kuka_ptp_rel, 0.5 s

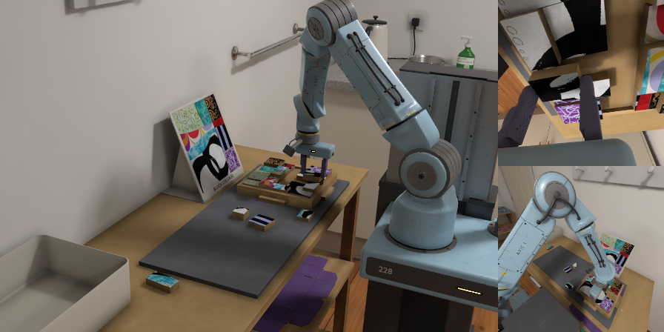R joints 98 39 -31 120 29 36 14, -165 -372 78, 0 0 -100, 0 -100 0, 49. Torso joints 546. Camera 1424 166 757, -85 -38 -37, -42 91 3

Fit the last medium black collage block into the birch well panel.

PTP_REL {A1 0.97, A2 1.21, A3 1.35, A4 0.19, A5 1.86, A6 -1.75, A7 -0.72}
GRIP(39.7)
